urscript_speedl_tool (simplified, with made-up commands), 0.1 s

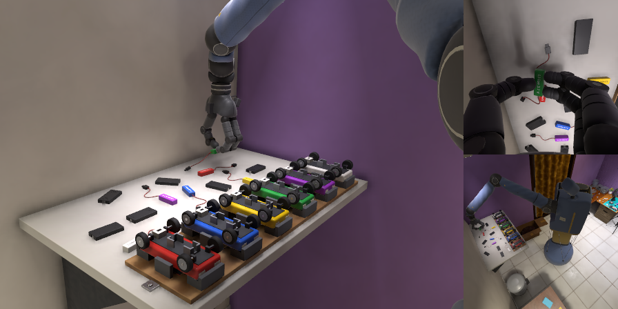R -27 368 1181, 0 100 1, 70 0 -72, 11, tips 0 -19 159, 15 14 160, -15 14 160. Base. Camera 1231, 1 31 95, 100 -3 0

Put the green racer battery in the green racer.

speedl(in_tool([-0.080, 0.126, -0.185, 0.02, 0.03, 0.52]), a=5)
rq_move(255)
set_thumb([0.000, 0.000, 0.000])
set_index([0.000, 0.000, 0.000])
set_middle([0.000, 0.000, 0.000])
set_base([0.000, 0.000, 0.00])
